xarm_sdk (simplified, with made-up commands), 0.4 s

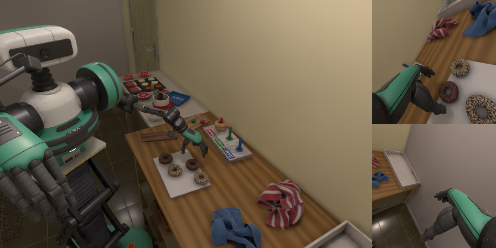R 447 -263 537, 0 0 -100, 100 0 0, 96, tips 15 -12 123, 21 106 124, 4 106 125, -13 107 122, -28 104 102. L 357 401 94, 0 3 -100, -93 -38 -1, 88, tips 15 4 124, 23 -98 126, 6 -98 126, -10 -40 66, -22 -39 60. Base. Camera 785 -367 841, -44 71 -55, 85 53 0
right.set_servo_cartesian([447.4, -262.7, 537.0, 179.8, 0.0, 90.0])
right.set_gripper_position(850)
right.move_thumb(14.9, -12.0, 123.1)
right.move_index(21.1, 105.6, 124.2)
right.move_middle(3.9, 106.3, 125.3)
right.move_ring(-12.6, 106.7, 121.6)
right.move_little(-28.2, 104.3, 102.2)
left.set_servo_cartesian([357.3, 400.7, 93.6, -179.6, 1.5, -67.7])
left.set_gripper_position(775)
left.move_thumb(15.4, 4.2, 124.4)
left.move_index(23.4, -98.4, 125.6)
left.move_middle(6.1, -98.2, 125.7)
left.move_ring(-10.1, -39.9, 65.9)
left.move_little(-21.7, -39.0, 59.6)
base.move(0.0, 0.0, 0.0)

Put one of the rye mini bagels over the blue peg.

right.set_servo_cartesian([447.6, -262.3, 537.2, 179.8, 0.0, 90.0])
left.set_servo_cartesian([357.3, 389.1, 75.3, -179.5, 0.8, -68.3])
left.set_gripper_position(772)
left.move_thumb(15.5, 4.1, 124.4)
left.move_index(23.3, -98.3, 125.6)
left.move_middle(6.1, -99.2, 125.6)
left.move_ring(-10.2, -40.6, 65.2)
left.move_little(-21.7, -39.5, 59.3)
